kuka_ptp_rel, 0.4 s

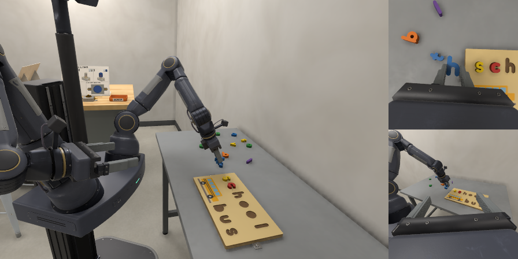R joints 25 -16 -22 131 56 86 50, 295 -225 293, 52 84 -18, 86 -52 4, 110. L joints 27 32 41 113 99 -53 88, 499 240 78, 39 20 -90, 45 -89 -1, 31. Torso joints 505. Base. Camera 581 -654 558, -21 91 -36, 97 24 5

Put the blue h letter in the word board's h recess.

L: PTP_REL {A1 -14.65, A2 10.51, A3 -1.81, A4 -8.65, A5 -0.92, A6 -8.79, A7 9.11}
L: GRIP(0.2)
